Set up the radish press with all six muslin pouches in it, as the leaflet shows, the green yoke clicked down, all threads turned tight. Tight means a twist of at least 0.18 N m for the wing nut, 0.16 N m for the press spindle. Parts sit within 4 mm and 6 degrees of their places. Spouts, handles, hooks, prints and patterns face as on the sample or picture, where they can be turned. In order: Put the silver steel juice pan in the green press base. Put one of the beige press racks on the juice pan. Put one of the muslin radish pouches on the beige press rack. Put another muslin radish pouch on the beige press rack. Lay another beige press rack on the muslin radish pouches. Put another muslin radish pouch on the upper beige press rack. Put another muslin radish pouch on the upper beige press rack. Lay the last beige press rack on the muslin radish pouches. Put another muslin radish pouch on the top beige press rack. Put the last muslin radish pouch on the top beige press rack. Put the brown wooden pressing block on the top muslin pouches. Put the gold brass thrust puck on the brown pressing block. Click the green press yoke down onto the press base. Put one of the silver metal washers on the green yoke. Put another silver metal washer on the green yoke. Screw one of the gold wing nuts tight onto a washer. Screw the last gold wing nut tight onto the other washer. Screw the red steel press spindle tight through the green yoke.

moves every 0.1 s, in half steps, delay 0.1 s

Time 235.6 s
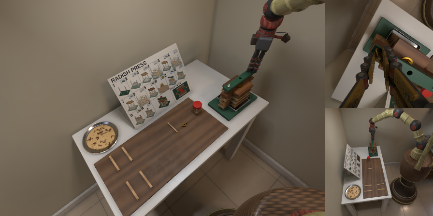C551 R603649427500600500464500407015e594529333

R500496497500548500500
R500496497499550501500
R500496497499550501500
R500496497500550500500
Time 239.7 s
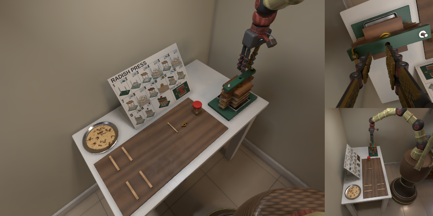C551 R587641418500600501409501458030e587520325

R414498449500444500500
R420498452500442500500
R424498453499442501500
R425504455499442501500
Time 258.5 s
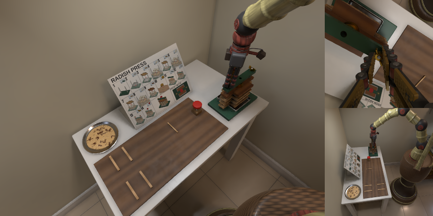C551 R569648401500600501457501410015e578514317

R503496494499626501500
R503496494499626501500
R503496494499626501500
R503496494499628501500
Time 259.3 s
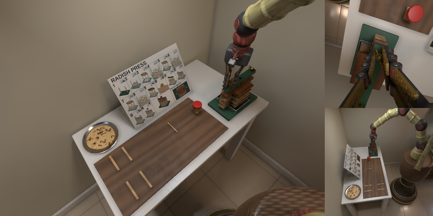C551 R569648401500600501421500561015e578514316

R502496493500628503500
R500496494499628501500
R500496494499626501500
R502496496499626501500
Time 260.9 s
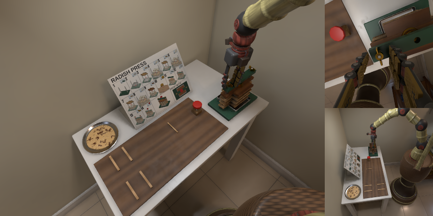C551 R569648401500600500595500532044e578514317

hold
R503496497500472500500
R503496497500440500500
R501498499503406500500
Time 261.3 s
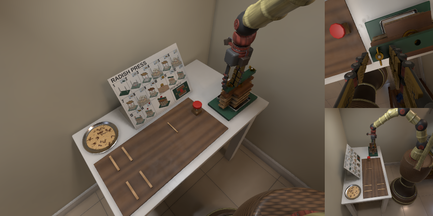C551 R569648401500600500590500543044e578514317

R503498497503386500500
R502496496501376499500
R503496497501374499500
R501496499501374499500
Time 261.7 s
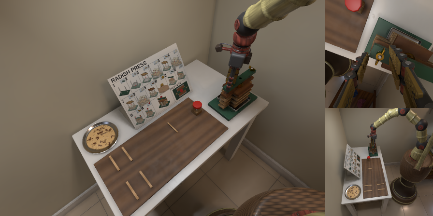C551 R569648400500600501533499595044e578514316

R504496499500374500500
R504496499500374500500
R504498499501374499500
R503498497501374499500
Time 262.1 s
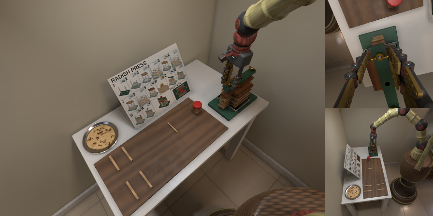C551 R569648401499600501447499585044e578514317

R501496499501372499500
R501496499501372499500
R501496499501374499500
R503496497501374499500
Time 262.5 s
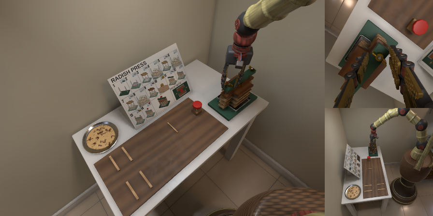C551 R569648401500600501401500512044e578514316

R501496499501374499500
R501496499501374499500
R501498499501374499500
R501498499501374499500
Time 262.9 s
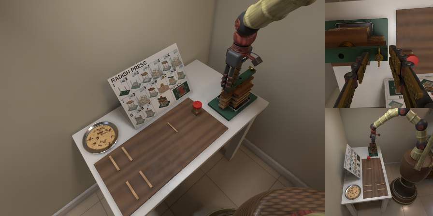C551 R569648401500600501428500431044e578514316

R501498499501374499500
R501496499501374499500
R500496497501374499500
R500496497501374499500
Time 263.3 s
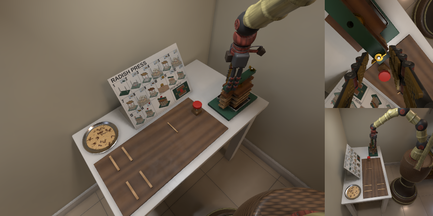C551 R569648401500600501508501400044e578514317

R500496497501372499500
R503496497501372499500
R502496496501378499500
R502496496501394499500
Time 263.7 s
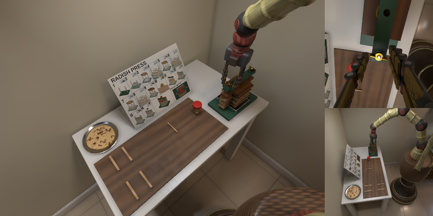C551 R569648401500600501583501444044e578514317

R500496497500418500467
R501498499500452500500
hold
hold
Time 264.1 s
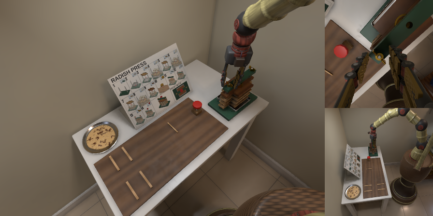C551 R569648401500600501599500490041e578514317

hold
hold
hold
hold
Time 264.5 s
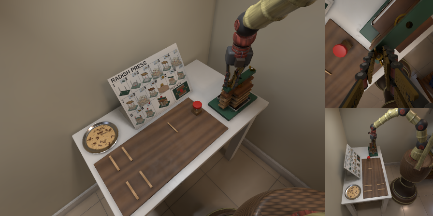C551 R569648401500600501599500490016e578514317

hold
hold
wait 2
R501494499500530500500
R501494499500562500500
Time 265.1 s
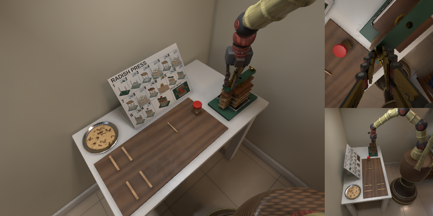C551 R569648401500600501599500489016e578515317

R503494500500594500500
R503494500500612503500
R503494500500624503500
R504494499499626501500
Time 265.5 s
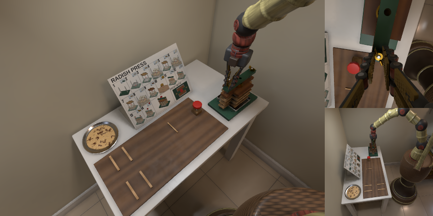C551 R569648401500600501570501429016e578515317

R504494499499626501500
R506494497499628501500
R506494497500628500500
R507494496500628500500
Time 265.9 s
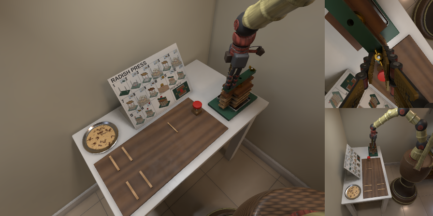C551 R568648401499600501488501401016e578514317

R507494496499626501500
R509494495499626501500
R507494493499626501500
R507494493499628501500
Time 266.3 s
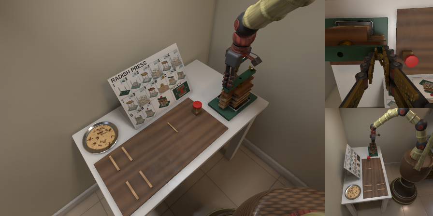C551 R569648401500600501416500446016e578514317

R506494492499628501500
R506494492496626501500
R505494490497626503500
R505494490497628503500
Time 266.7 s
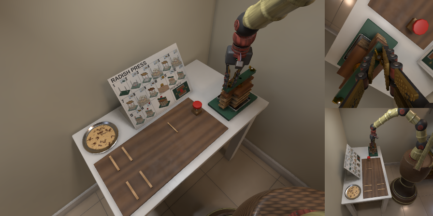C551 R569648402500600501405499532016e578514316

R503494489499628501500
R502494490496626501500
R502494490497626503500
R500494492497626503500
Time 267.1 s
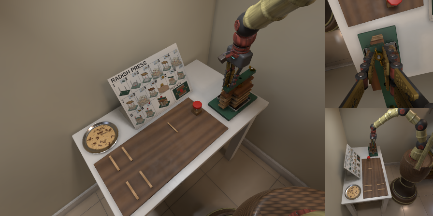C551 R569649401500600501465499594016e578514316

R500494492499628501500
R499494493497628503500
R500494494497626503500
R499494496499622501500
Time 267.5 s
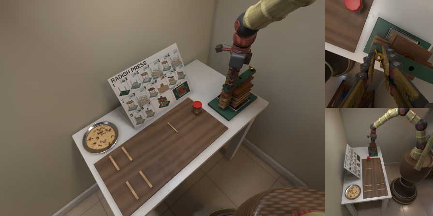C551 R569649401500600501551499586016e578514316

R499494496499606501500
R500494497499584501528
R500494497499548501500
hold
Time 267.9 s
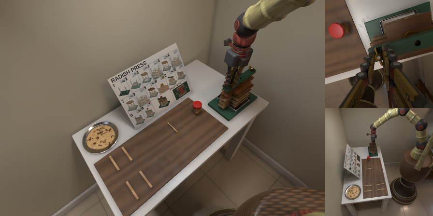C551 R569649401500600501594500534016e578514317

hold
R500494497500500500500
hold
hold
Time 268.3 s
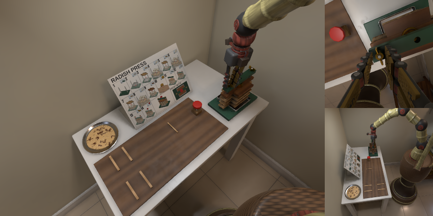C551 R569648401500600501595499531031e578514317

hold
hold
hold
R503496497501472501500
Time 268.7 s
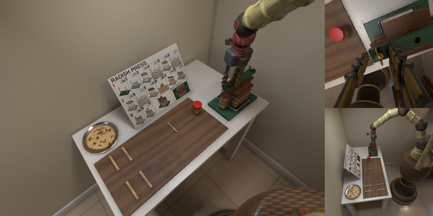C551 R569648401500600501595500531044e578514317

R503496497500438500500
R503496497500406500500
R503496497501386499500
R503496497501376499500
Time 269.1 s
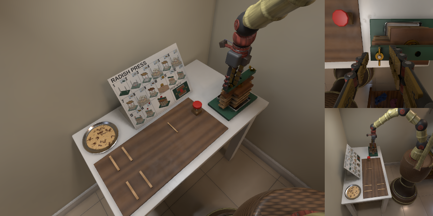C551 R569648401500600501570500571044e578514317

R502496496501374499500
R503496497500374500500
R503498497500374500500
R504498499501372499500
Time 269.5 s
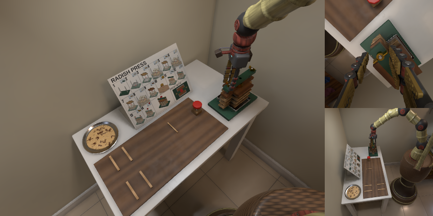C551 R569648400500600501489499599044e578514316

R504498499501372499500
R501496499501374499500
R501496499500374500500
R501496499500374500500
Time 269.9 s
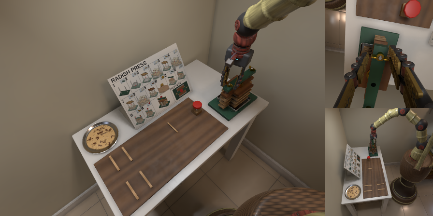C551 R569648401500600501416499554044e578514316

R504496499501374499500
R504496499501374499500
R501496499501372499500
R501496499501372499500
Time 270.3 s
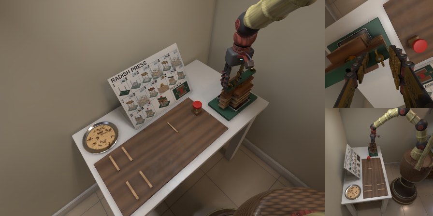C551 R569648401500600501405500469044e578514317

R501498499501374499500
R501498499501374499500
R500496497501374499500
R500496497501372499500
